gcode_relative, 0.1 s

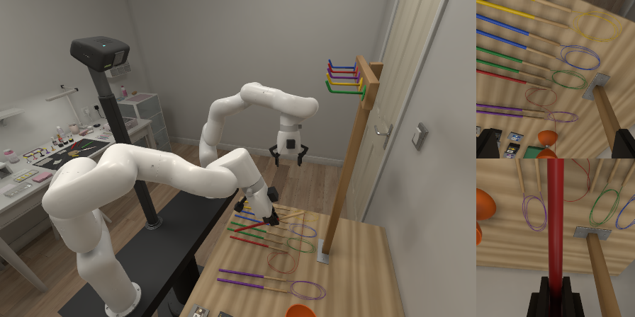R 520 20 310, 42 10 -90, -23 97 0, 8. L 491 333 334, 12 -25 -96, 91 42 0, 89. Camera 663 -493 898, -39 75 -54, 90 43 -5

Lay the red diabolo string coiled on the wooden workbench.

T1 G91 G1 X-2.2 Y16.6 Z-11.1 A-0.3 B1.4 C-0.5 S0.0
T2 G91 G1 X0.0 Y0.1 Z0.0 A0.0 B0.0 C0.0 S88.5
